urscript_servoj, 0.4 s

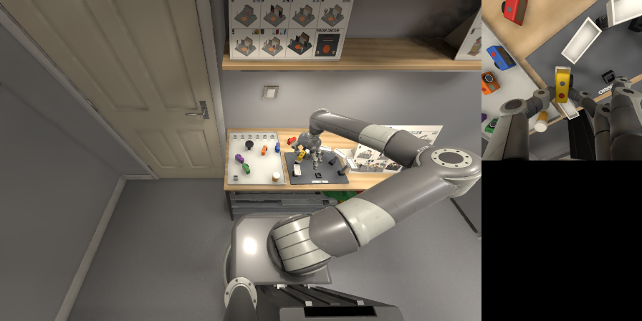R joints 74 70 72 108 127 -79 -2, 545 -202 124, 1 -1 -100, -60 -80 0, 18, tips 0 -22 175, 30 103 173, 0 19 177, -30 99 175. Torso joints 874. Base. Camera 11 156 890, 55 -1 -84, -1 -100 0
servoj([1.2835, 1.2166, 1.2571, 1.8887, 2.2101, -1.3813, -0.0392])
rq_move(225)
set_thumb([0.000, -0.022, 0.175])
set_index([0.030, 0.103, 0.173])
set_middle([0.000, 0.019, 0.177])
set_ring([-0.030, 0.099, 0.175])
set_torso([0.874])
set_base([0.000, 0.000, 0.0000])

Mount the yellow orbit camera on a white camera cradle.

servoj([1.2839, 1.2167, 1.2549, 1.8908, 2.2065, -1.3783, -0.0383])
rq_move(217)
set_thumb([0.000, -0.025, 0.175])
set_index([0.030, 0.104, 0.173])
set_middle([0.000, 0.023, 0.178])
set_base([0.000, 0.000, -0.0001])
